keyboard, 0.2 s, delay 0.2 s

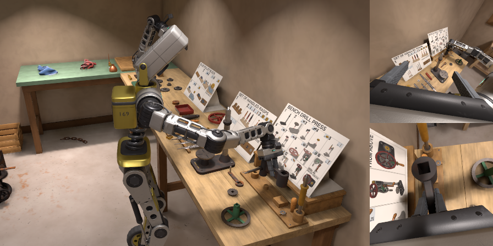R 422 864 1260, 22 89 -41, -88 -1 -48, 16. L -21 404 1854, 74 50 -44, -53 3 -85, 110. Base. Camera 1005, 1 44 90, 100 -1 0

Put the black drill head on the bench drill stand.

R> a24 r37 w26 i1 q8 j1 x16
